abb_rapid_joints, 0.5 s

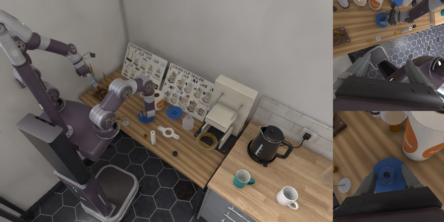R joints 15 58 44 78 120 40 0, 465 -171 54, 44 45 -77, 70 -71 -1, 66. L joints -13 -11 5 139 37 43 129, 281 46 437, 6 -43 -90, -62 -73 30, 94. Torso joints 919. Base. Camera -413 -777 1352, 57 28 -77, 44 -90 -1
T_ROB_R: MoveAbsJ [15.2,58.4,43.9,78.2,119.8,39.7,0.3], vmax, fine, tool0;
T_ROB_R: g_MoveTo 66.2;
T_ROB_L: MoveAbsJ [-12.7,-10.7,5.2,138.9,36.6,42.9,129.0], vmax, fine, tool0;
T_ROB_L: g_MoveTo 94.0;
Set_torso [919.1];
Set_base [0.0,0.0,0.0];

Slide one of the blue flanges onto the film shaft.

T_ROB_R: MoveAbsJ [15.2,58.2,44.3,78.2,120.3,40.0,-0.4], vmax, fine, tool0;
T_ROB_R: g_MoveTo 26.2;
